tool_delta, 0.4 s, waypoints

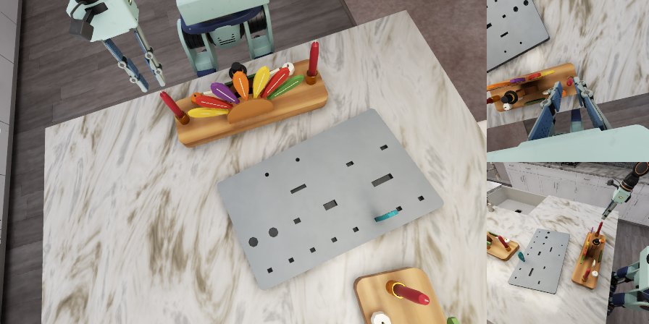R -293 460 361, 6 97 -25, -97 0 -24, 30. Camera 700, -17 94 31, 98 17 0

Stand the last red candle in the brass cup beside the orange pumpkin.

R503500487500500498500
